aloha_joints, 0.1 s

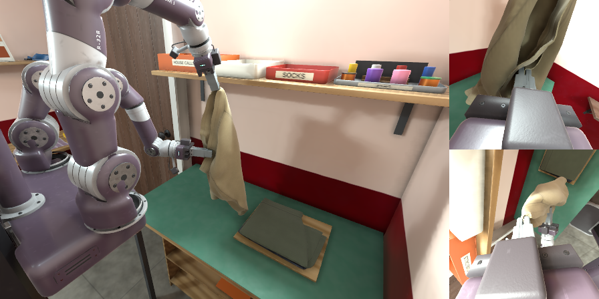R joints -4 -2 0 102 -1 49 65, 475 -161 603, 52 3 -86, -74 -49 -46, 3. L joints -22 24 62 78 -42 -75 20, 472 -134 343, 46 -88 -7, -87 -47 17, 2. Torso joints 866. Base. Camera -112 -598 717, 75 50 -43, 56 -83 1
[-0.389, 0.423, 1.081, 1.369, -0.728, -1.302, 0.349, 0.02, -0.074, -0.027, 0.000, 1.773, -0.012, 0.853, 1.128, 0.03, 0.866, 0.000, 0.000, 0.000]

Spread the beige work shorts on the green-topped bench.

[-0.411, 0.356, 1.094, 1.429, -0.586, -1.214, 0.280, 0.03, -0.063, -0.026, 0.006, 1.780, -0.014, 0.845, 1.079, 0.00, 0.866, 0.000, 0.000, 0.000]
